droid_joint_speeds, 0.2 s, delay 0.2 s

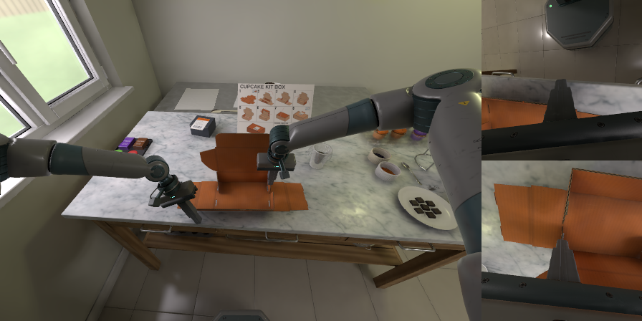R joints 99 25 -123 105 78 -58 85, 612 -117 978, 18 -1 -98, 2 100 0, 0. L joints 87 46 -120 111 102 -46 55, 468 168 922, -20 -40 -90, -8 92 -39, 0. Torso joints 842. Base. Camera 135 2 1570, 71 1 -70, 1 -100 0

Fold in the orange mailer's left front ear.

[-0.01, 0.00, 0.00, -0.01, -0.01, 0.01, 0.00, 1.00, 0.04, -0.07, 0.05, -0.31, 0.27, -0.14, -0.30, 0.99, 0.006, 0.000, 0.000, 0.00]
